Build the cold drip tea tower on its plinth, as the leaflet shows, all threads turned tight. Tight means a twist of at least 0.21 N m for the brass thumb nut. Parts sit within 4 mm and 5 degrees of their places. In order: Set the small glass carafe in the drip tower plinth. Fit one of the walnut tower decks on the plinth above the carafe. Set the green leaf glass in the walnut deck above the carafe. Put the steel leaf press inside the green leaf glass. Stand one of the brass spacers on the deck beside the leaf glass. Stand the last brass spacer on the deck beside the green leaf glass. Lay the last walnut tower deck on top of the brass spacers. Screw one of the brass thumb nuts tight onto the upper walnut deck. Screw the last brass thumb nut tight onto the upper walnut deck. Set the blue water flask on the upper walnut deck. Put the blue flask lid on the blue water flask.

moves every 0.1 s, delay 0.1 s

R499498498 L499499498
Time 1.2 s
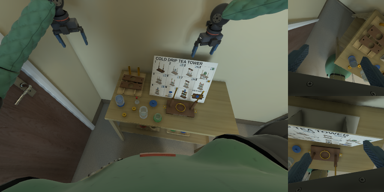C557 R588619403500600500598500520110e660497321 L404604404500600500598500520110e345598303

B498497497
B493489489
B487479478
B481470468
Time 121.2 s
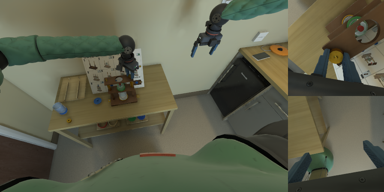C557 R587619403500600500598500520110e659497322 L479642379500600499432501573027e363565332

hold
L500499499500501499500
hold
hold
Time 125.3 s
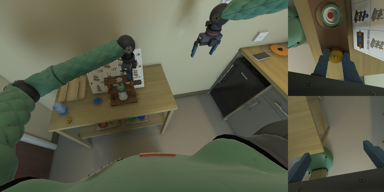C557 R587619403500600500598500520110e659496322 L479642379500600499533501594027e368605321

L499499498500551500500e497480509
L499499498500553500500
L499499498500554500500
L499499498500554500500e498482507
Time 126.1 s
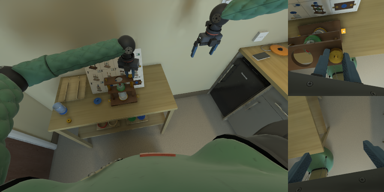C557 R587619403500600500598500520110e659496322 L479642379500600500593500463027e364589326

L498499498500554500500
L498499498500554500500
L498499498500555501500e502484507
L498499499500553501500
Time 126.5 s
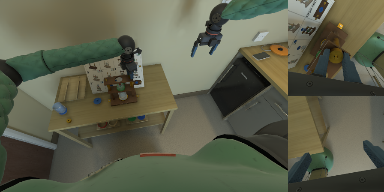C557 R587619403500600500598500520110e659496322 L479642379500600500536500407027e363582328

L498499499500553500500
L498499499500554500500
L498499499501554500500e504486506
L498499499501554500500
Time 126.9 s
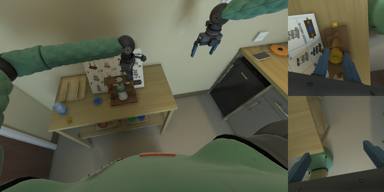C557 R587619403500600500598500520110e659496322 L479642379501600500456500410027e363576329

L498499499501553500500
L498499499501553500500
L499499499501555500500e503488505
L499499499501554500500
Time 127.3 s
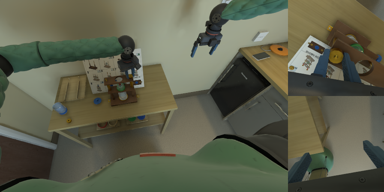C557 R587619403500600500598500520110e659496322 L479642379501600500405501470027e363571331

L499499499501554500500
L499499499500554500500
L499499499500553500500e505491505
L499499499500548500500
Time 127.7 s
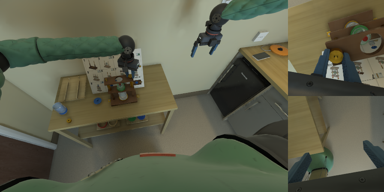C557 R587619403500600500598500520110e659496322 L479642379500600500413501549027e363566332

L499499499500540500500
L499499499500523500500
hold
hold
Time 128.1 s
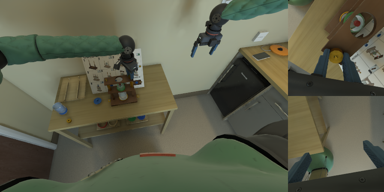C557 R587619403500600500598500520110e659497322 L479642379500600499437501578027e363564332

L499499499500500500510
L499499499500496500500
L499499499500481500500
L499499499500464500500e503507501
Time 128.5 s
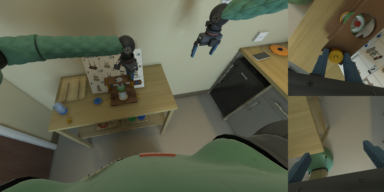C557 R587619403500600500598500520110e659496322 L479642379500600499428501569037e363565332

L500498498500454500500
L500498498501450500500
L499499498501448500500
L499499499500448500500e503511500
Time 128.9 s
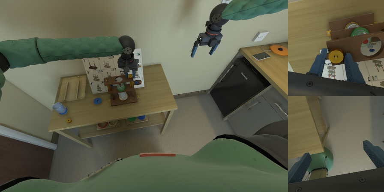C557 R587619403500600500598500520110e659497321 L479642379500600500400500502037e363569331

L499498499500448500500
L499499499500448500500
L499499499500448500500
L499499499500447500500e504513500
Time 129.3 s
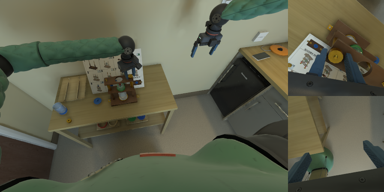C557 R587619403500600500598500520110e659497322 L479642379500600500429500430037e363574330

L499499499500448500500
L499499498500449500500
L500498498500448500500e504514499
L499498499500447500500
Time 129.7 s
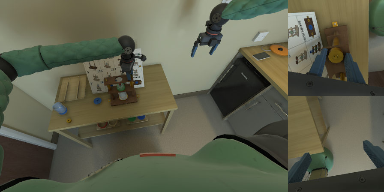C557 R587619403500600500598500520110e659496321 L479642379500600500500500400037e363579329

L499499499500447500500
L499499499500448500500e505515499
L500499498500447500500
L500498499500448500500
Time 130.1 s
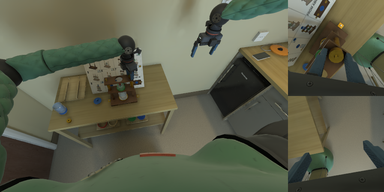C557 R587619403500600500598500520110e659496321 L479641379500600500572500431037e364585327

L499500498500448500500
L499499499500448500500e506515498
L499499498500448500500
L500498499500448500500
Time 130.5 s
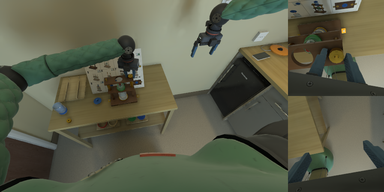C557 R587619403500600500598500520110e659497322 L479642379500600499600500504037e365593325

L500499499500448500500
L499499499500448500500e508517498
L499499498500448501500
L499498498500449501500
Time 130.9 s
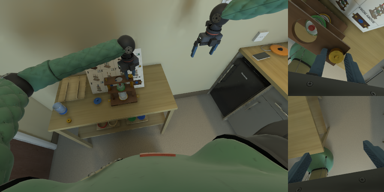C557 R587619403500600500598500520110e659496322 L479641379500600499566501575037e367600323

L499499498501455500500
L499499499501460500500e507514497
L500499499500475500500
L500499499500488500463
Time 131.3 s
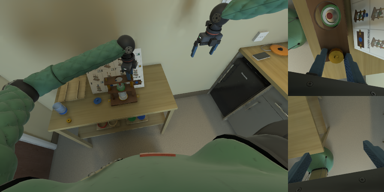C557 R587619403500600500598500520110e659496322 L479642379500600499516501599037e369606321

L499499499500495500500
L499498499500500500500
L499498498500515500500
L499498498500531500500
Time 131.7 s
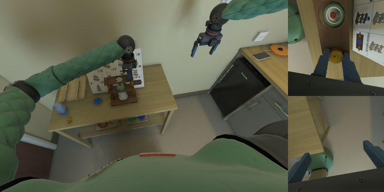C557 R587619403500600500598500520110e659496321 L479642379500600499521501598027e368606321

L499498498500542500500e498483508
L499498498500550500500
L499498498500554500500
L499498498500555500500e498481508
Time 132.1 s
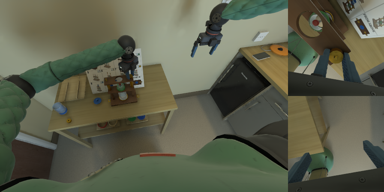C557 R587619403500600500598500520110e659496321 L479642379499600499579501561027e367599323

L499498498500554500500
L499498498500554500500
L499498498500553500500e499482507
L499498498500554500500
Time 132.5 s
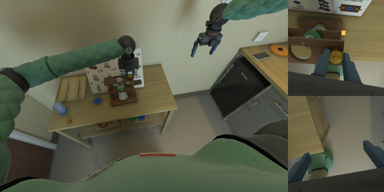C557 R587619403500600500598500520110e659496321 L479642379499600500599501483027e365590326

L499498498500553500500
L498498498500554500500
L498498498500554500500e501484506
L498498498500555500500
